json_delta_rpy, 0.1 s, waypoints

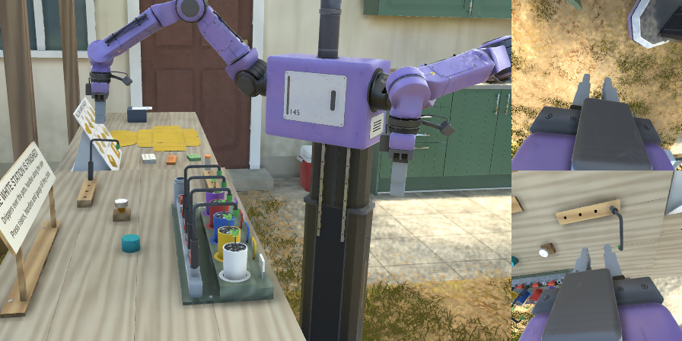R 328 -677 254, 5 -3 -100, -74 -67 -2, 28. L 474 376 259, 0 0 -100, -96 -27 0, 26. Base. Camera 1622 721 626, -82 -50 -28, -53 85 2

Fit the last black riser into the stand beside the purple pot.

{"right": {"position": {"x": -21.5, "y": -65.3, "z": -48.2}, "rotation": {"roll": -1.2, "pitch": -0.3, "yaw": -0.1}}, "left": {"position": {"x": -0.9, "y": 0.2, "z": -0.2}, "rotation": {"roll": 0.2, "pitch": 0.1, "yaw": -0.1}}}
